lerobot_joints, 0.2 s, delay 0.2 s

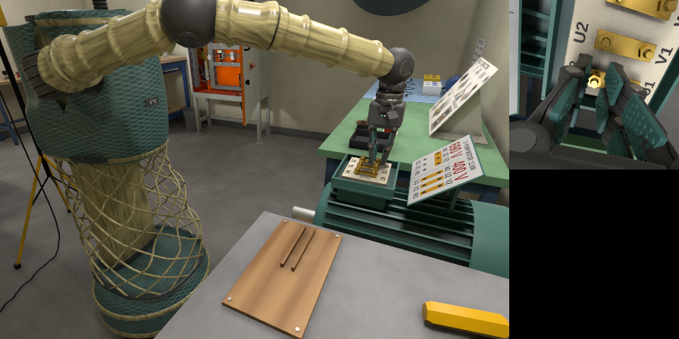R joints 107 3 54 55 125 73 135, 944 70 90, 0 0 -100, -100 6 0, 17. Torso joints 579. Base. Camera 978 -737 420, -42 79 -44, 89 45 -3
{"j1.pos": 107.0, "j2.pos": 2.6, "j3.pos": 53.8, "j4.pos": 55.0, "j5.pos": 125.3, "j6.pos": 73.3, "j7.pos": 134.7, "grip.pos": 15, "t1.pos": 579.4, "forward.pos": 0.0, "left.pos": 0.0, "turn_left.pos": 0.0}

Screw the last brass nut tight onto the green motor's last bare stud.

{"j1.pos": 104.5, "j2.pos": 4.0, "j3.pos": 59.6, "j4.pos": 54.7, "j5.pos": 119.3, "j6.pos": 76.2, "j7.pos": 88.1, "grip.pos": 15, "t1.pos": 579.4, "forward.pos": 0.0, "left.pos": 0.0, "turn_left.pos": 0.0}
